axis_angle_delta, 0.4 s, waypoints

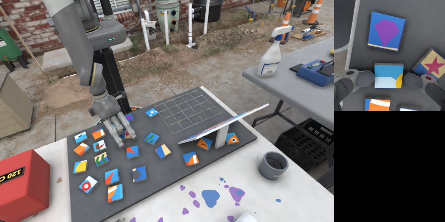R 489 -63 20, 4 1 -100, 98 20 4, 49, tips 0 -37 159, 30 125 157, 0 35 161, -30 125 157. Base. Camera 1075 -62 590, -66 30 -69, 48 87 -8

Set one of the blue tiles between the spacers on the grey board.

position: 0.0 0.0 0.3; rotation: -0.66 0.07 0.75 0.7; gripper: 5.1; thumb: 0.0 -0.1 0.1; index: 0.0 0.0 -0.1; middle: 0.0 0.1 0.0; ring: 0.0 0.0 -0.1
